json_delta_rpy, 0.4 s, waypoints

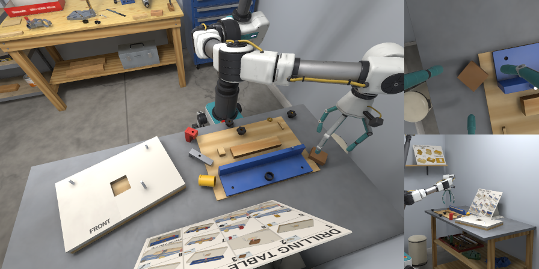R 708 30 94, 11 -5 -99, -72 -70 -5, 114, tips 0 -63 200, 55 32 200, -55 32 200. Base. Camera 914 -512 654, -57 20 -79, 36 93 -2

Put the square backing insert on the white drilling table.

{"arm": {"position": {"x": 1.8, "y": -2.2, "z": -48.6}, "rotation": {"roll": -5.0, "pitch": 4.6, "yaw": -10.7}, "grip": 0.48, "thumb": {"thumb_x": 0.0, "thumb_y": 14.7, "thumb_z": 0.0}, "index": {"index_x": -13.2, "index_y": -7.5, "index_z": 0.0}, "middle": {"middle_x": 13.2, "middle_y": -7.5, "middle_z": 0.0}}}
